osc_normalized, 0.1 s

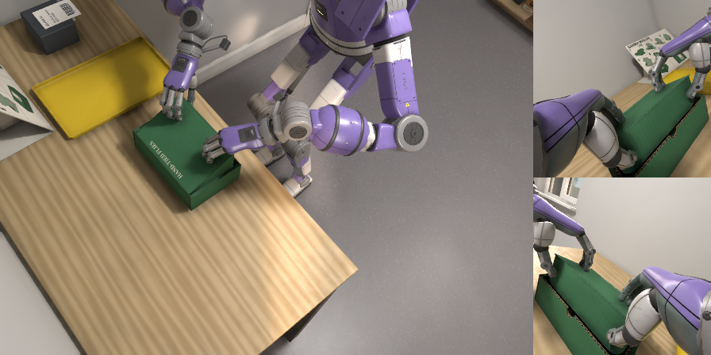R 524 31 119, 21 32 -92, 85 41 33, 49, tips 16 15 124, 21 79 125, 4 79 125, -13 76 122. L 514 182 117, 23 -29 -93, -90 31 -32, 52, tips 16 -16 125, 21 -82 126, 4 -83 125, -12 -79 122. Base. Camera 954 707 1201, -39 -32 -87, -78 61 13

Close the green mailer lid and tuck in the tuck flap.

[-0.001, 0.001, -0.013, -0.020, 0.041, -0.007, 0.33, 0.000, 0.000, 0.000, 0.000, 0.000, 0.000, 0.000, 0.000, 0.000, 0.000, -0.008, 0.000, -0.001, -0.002, -0.012, 0.015, 0.042, 0.007, 0.27, 0.000, 0.000, 0.000, 0.000, 0.000, 0.000, 0.000, 0.000, 0.000, 0.000, 0.000, 0.000, 0.000, 0.000, 0.000]
